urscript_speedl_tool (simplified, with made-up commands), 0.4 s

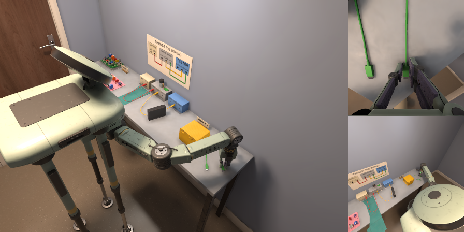R 330 1025 734, 0 100 0, 100 0 -8, 15. Base. Camera 1044, 3 67 74, 100 -5 0

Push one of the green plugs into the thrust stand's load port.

speedl(in_tool([-0.013, -0.009, -0.182, -0.23, -0.03, -0.09]), a=5)
rq_move(254)
set_base([0.000, 0.000, 0.000])
